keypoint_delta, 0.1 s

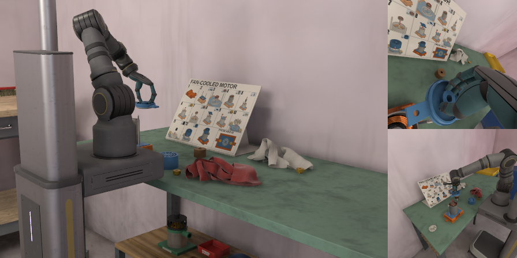R -185 252 1787, 1 100 0, 98 -1 -19, 22, tips 13 22 104, 20 55 105, 5 58 105. Base. Camera 463, 0 20 98, 100 -1 0

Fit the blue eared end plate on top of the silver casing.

R445491527514499496484499502t501517495i499494499m500490497 B500500500
